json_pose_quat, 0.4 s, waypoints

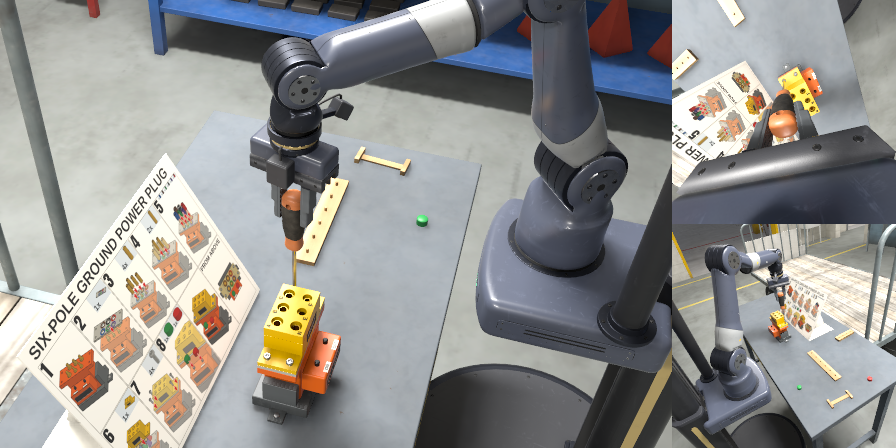R 445 273 1119, 0 0 -100, -97 23 0, 31. Base. Camera 187 1100 1893, 17 -72 -68, -96 -27 4
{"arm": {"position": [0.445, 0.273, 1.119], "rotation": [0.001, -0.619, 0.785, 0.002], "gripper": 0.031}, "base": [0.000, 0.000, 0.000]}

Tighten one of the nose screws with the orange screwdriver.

{"arm": {"position": [0.446, 0.271, 1.118], "rotation": [0.001, -0.435, 0.900, 0.001], "gripper": 0.021}}
